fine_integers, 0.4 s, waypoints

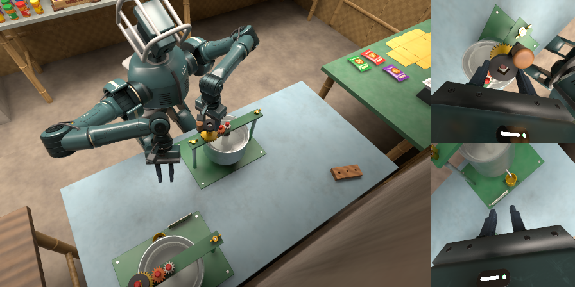R 426 -308 281, 36 -33 -87, -69 -73 -1, 29. L 380 -39 305, 0 0 -100, -99 -12 0, 56. Base. Camera 775 -474 1061, -35 42 -84, 73 69 5
42599,-30816,28060,26726,-10663,6989,2882,38005,-3856,30462,-23535,20786,38,5633,0,0,0

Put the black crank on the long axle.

42615,-30817,28105,26725,-10662,6993,2882,38029,-3808,29425,-23536,20783,39,4636,4,-2,2
